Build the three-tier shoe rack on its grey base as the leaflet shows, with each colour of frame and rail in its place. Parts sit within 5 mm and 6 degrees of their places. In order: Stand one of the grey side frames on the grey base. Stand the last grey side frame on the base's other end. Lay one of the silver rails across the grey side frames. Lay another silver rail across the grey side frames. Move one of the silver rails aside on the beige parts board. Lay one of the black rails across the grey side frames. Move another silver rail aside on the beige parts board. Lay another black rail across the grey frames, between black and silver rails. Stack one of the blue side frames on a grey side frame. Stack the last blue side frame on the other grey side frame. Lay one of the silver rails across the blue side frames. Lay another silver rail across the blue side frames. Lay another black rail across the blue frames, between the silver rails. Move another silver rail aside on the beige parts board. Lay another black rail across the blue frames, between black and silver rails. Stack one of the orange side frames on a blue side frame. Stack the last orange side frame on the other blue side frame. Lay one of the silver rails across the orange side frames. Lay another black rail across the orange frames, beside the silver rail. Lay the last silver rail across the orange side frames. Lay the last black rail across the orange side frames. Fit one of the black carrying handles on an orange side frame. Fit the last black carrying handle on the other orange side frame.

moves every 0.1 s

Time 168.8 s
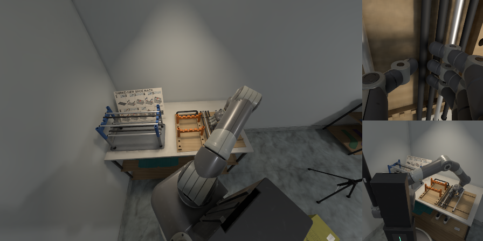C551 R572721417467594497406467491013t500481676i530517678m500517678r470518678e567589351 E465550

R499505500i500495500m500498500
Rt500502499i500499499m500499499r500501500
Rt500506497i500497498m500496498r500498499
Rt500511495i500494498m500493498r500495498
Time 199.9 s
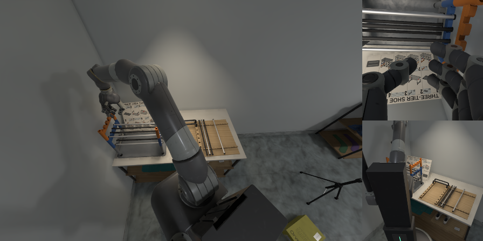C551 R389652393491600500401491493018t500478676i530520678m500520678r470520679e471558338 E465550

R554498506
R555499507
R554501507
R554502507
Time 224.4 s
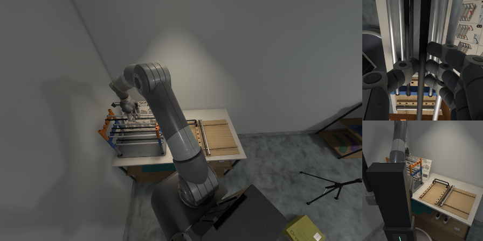C551 R409672397500600500494500600007t500484676i530514678m500514678r470514677e473556338 E465550

R500500500t500503499i500498500m500498500r500498500
Rt500499500i500501500m500501500r500501500
Rt500498500i500502500m500502500r500502500
Rt500497500i500503500m500503500r500503500
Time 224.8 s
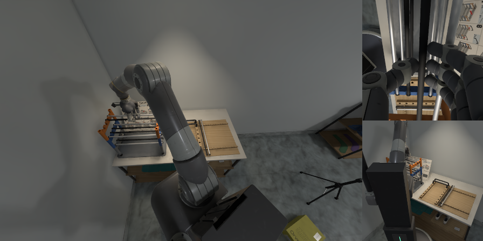C551 R409672397500600500494500600011t500482676i530516678m500516678r470516678e473556338 E465550

Rr500503500
Ri500502500m500502500r500501500
Rt500498500
R500498500
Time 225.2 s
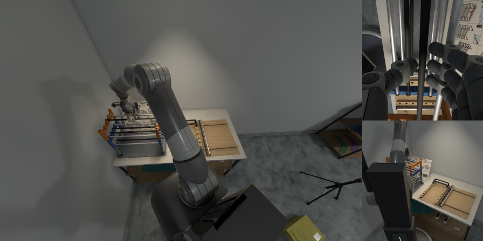C551 R409672397500600500494500600015t500479676i530518678m500518678r470518678e474556338 E465550

R500489500
R501478500m500501500r500501500
R507470500i500501500
R515468502500499500500t500501500i500499500m500499500
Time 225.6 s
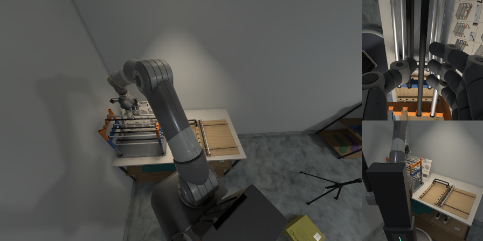C551 R411662397499600500494499600017t500479676i530518678m500519678r470518678e476553336 E465550

R530474504501496500500i500499500m500499500
R544483505501494499500i500499500e529480492
R552491506501494499500
R553497506501494500500i500501500
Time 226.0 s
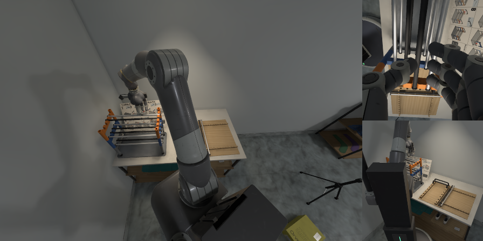C551 R427656399500600503486497599015t500480676i530517678m500518678r470518678e487544332 E465550

R552501506500494500500
R552503506501493500500
R552507506501492500500
R552510506501492500500
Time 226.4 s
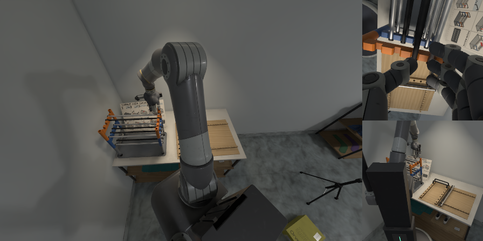C551 R453658403498600504474496596015t500480676i530518678m500518678r470518678e498539328 E465550

R551514506502491500500
R550518506502490500500
R548523505502488500500
R546526505502487501500
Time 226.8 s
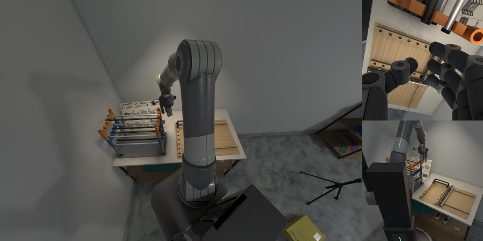C551 R475667405496600507458492590015t500480676i530518678m500518678r470518678e508538328 E465550

R544529505503487501500
R542532505503486501500
R539535504503486501500
R538538505503485502500e532517518
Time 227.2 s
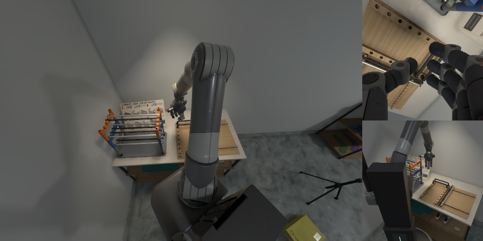C551 R493682408492599510440488579015t500480676i530518678m500518678r470518678e518542334 E465550

R537538504503484502500e536520519
R538538504503484502500
R538537504503484502500
R538537505503484503500
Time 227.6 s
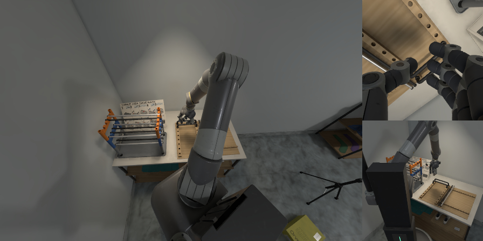C551 R509698410486598511422483561015t500480676i530518678m500518678r470518678e535552342 E465550

R539537505502484503500
R539537504502484503500
R538537504502484503500
R538537505502484503500
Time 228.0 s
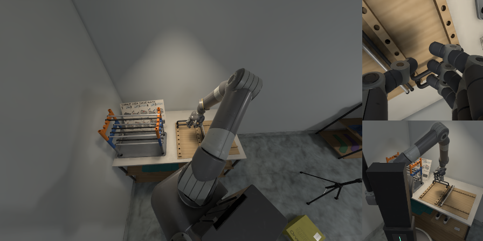C551 R526715412479597508411478539015t500480676i530518678m500518678r470518678e555568347 E465550

R539536505502484503500
R540536505502483503500
R539536505502483504500
R539536505501484504500
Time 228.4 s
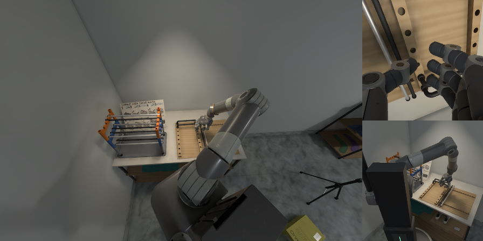C551 R543731414472596504405471515015t500480676i530518678m500518678r470518678e573589346 E465550

R538536505501484503500
R536534504501484503500
R529527503501487502500
R521519503500491501500
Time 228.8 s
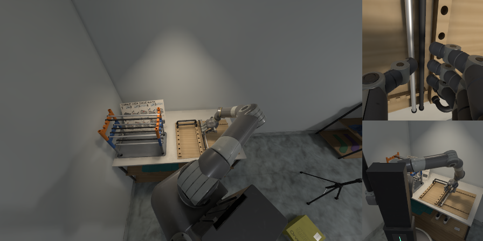C551 R556743416467594498406467495015t500480676i530518678m500518678r470518678e581609346 E465550

R510510502
hold
R500499500501500499500
hold
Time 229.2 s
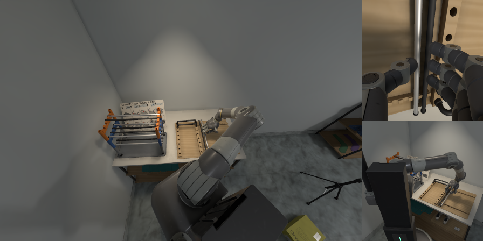C551 R559746416467594497406467492015t500480676i530518678m500518678r470518678e581613346 E465550

hold
R499507500
R498515500
R498518500
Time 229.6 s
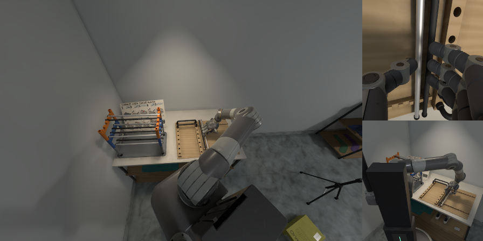C551 R558750416467594497406467492015t500480676i530518678m500518678r470518678e580615347 E465550

R499516500
R500515500
R500514500t500505500i500496500m500496500r500497501
R500509500t500506500i500495500m500495500r500496501
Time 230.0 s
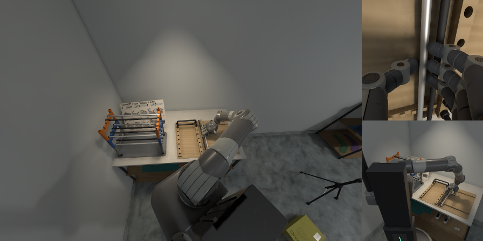C551 R558756416467594497406467492011t500481676i530516678m500516678r470516678e579621348 E465550

R499505500m500499500
Rt500501499i500501500m500499500r500501500
Rt500506497i500498499m500497499r500498499
Rt500511495i500495498m500494498r500495498
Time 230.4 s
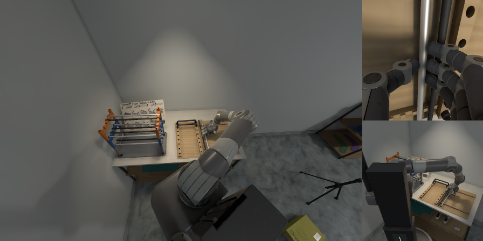C551 R559756416467594497406467492008t500483676i530515678m500515678r470515678e579622348 E465550

Rt500515494i500493497m500492497r500492497
R499501499
R499490499
R498477499m500492497
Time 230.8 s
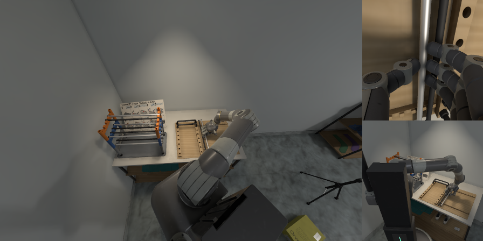C551 R558754416467595497406467492007t500484676i530515677m500515678r470515678e580620347 E465550

R496462500500501500500
R492454498500502500500
R484451496500504499500e502455489
R477451493499506499500e497453490
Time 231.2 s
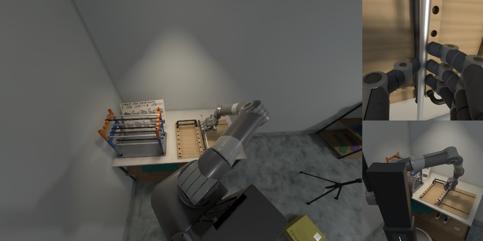C551 R553734415469595500405469496007t500484676i530515677m500515678r470515678e581603344 E465550

R472452492499507499500
R469454492499507499500
R467456491499508499500
R467456491499508499500
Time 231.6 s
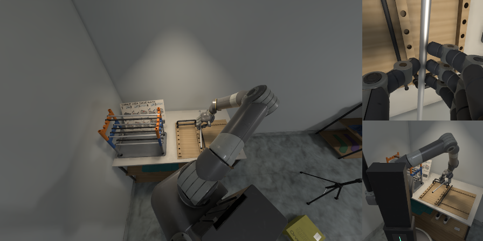C551 R540714411471596503405471508007t500484676i530515677m500515678r470515678e575581340 E465550

R466457491499508499500
R465457491499508499500
R465458491499508499500
R465458491499509499500
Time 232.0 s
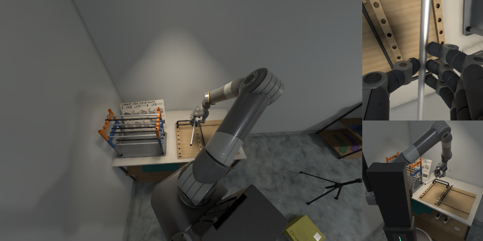C551 R525695407474596506406473521007t500484676i530515677m500515678r470515678e564562335 E465550

R463459490499509499500
R463459490499509498500
R463460491499509498500
R462461491499510499500
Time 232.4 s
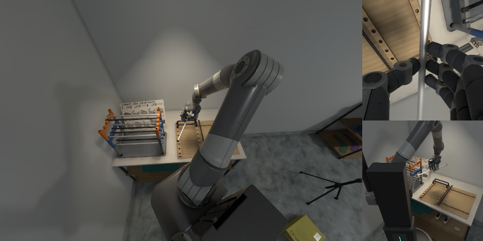C551 R508677403478597509409476534007t500484676i530515677m500515678r470515678e549546328 E465550

R461463490499510499500
R459464489498511498500
R457466488498512498500
R455470489498513498500
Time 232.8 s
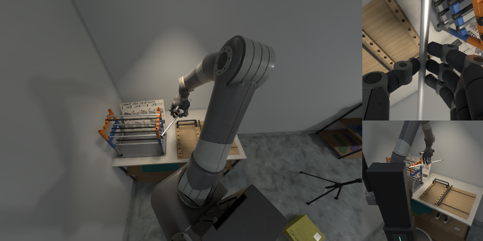C551 R490661398483598511416480551007t500484676i530515677m500515678r470515678e532535318 E465550

R452478488498515498500e470490489
R449485487497517498500
R447492487497518498500
R446496487497519498500
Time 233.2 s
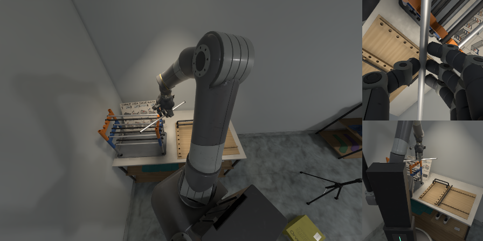C551 R467656392490599511432485572007t500484676i530515677m500515678r470515678e519531315 E465550

R446499486497519498500
R446500487497518498500
R447501487496518498500
R446501486496519498500
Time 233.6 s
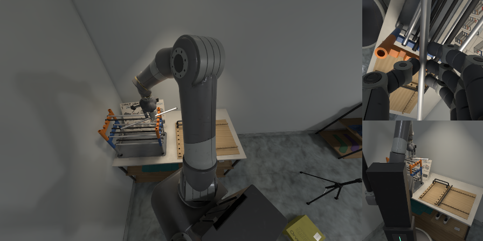C551 R444656386496600507455492589007t500484676i530515677m500515678r470515678e507534320 E465550

R446502486497519499500e473512517
R446503486497518499500
R448503487497518500500
R450503488497517500500
